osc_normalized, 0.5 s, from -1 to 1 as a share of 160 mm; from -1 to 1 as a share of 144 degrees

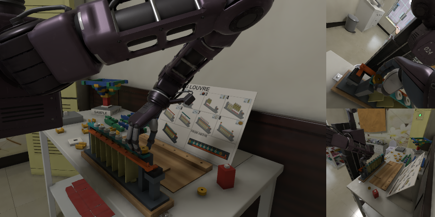R 279 -144 927, -1 0 -100, -100 10 1, 18, tips 11 24 104, 20 55 105, 5 55 105, -8 35 48, -18 34 43. Base. Camera -4 -522 1143, 66 71 -23, 74 -67 2

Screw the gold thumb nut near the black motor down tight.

[-0.001, -0.002, -0.004, -0.003, -0.003, 0.073, 0.48, -0.047, -0.132, 0.038, 0.013, 0.081, 0.020, 0.003, 0.069, 0.023, 0.000, 0.000, 0.000, 0.000, 0.000, 0.000, 0.000, 0.000, 0.000]
